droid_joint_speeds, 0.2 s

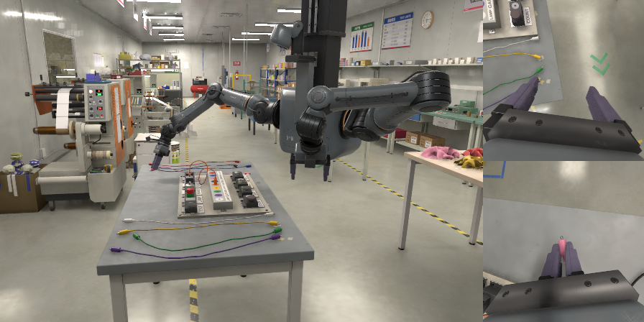R joints 7 106 -70 64 2 41 -67, 277 -841 891, 47 0 -88, -25 -96 -13, 13. L joints 129 52 -116 127 -68 50 -157, 307 182 1068, -41 -28 -87, -57 82 0, 94. Torso joints 377. Base. Camera 1284 850 1408, -68 -69 -24, -71 70 1

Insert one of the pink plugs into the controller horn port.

[0.22, 0.59, 0.03, 0.69, -0.75, 0.17, 0.28, 1.00, 0.00, 0.00, 0.00, 0.00, 0.00, 0.00, 0.00, 0.00, 0.001, 0.000, 0.000, 0.00]
